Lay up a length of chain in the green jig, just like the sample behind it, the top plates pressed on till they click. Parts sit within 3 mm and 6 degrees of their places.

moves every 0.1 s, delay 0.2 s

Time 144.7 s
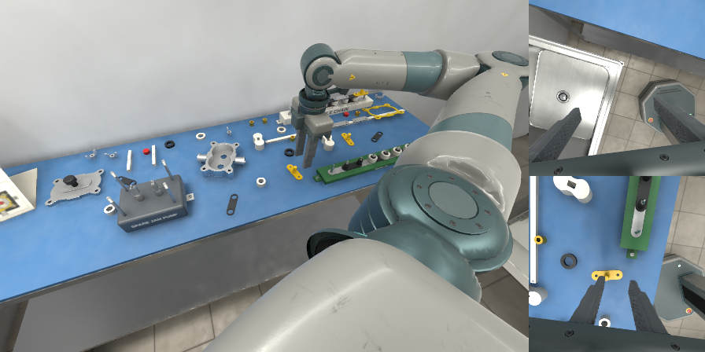C549 R519613361501600500532500405042e603550364 L346558220500600500572500570128e378496141 E456549

R450511487
R466515491
R482514495
R492511497
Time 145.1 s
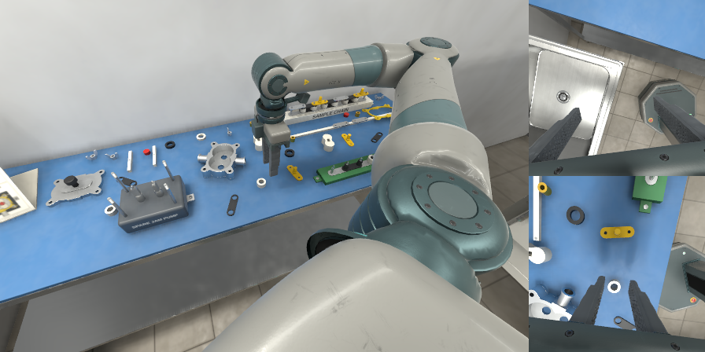C549 R501616357501600500532500405042e583549375 L347558220500600500572500570128e378496141 E456549

hold
hold
hold
hold
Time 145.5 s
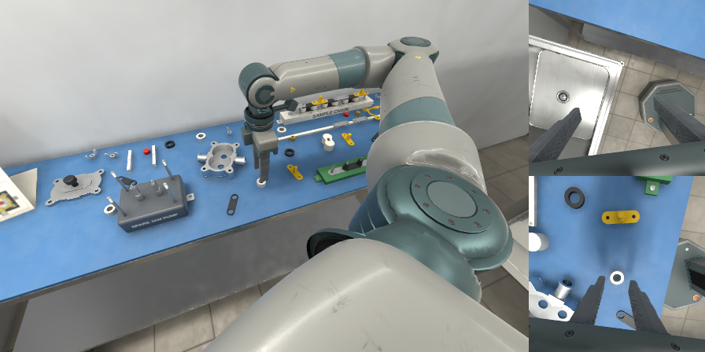C549 R498619356501600500532500405042e580550376 L346558220500600500572500570128e378496141 E456549

hold
hold
R502500500
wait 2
R501499500
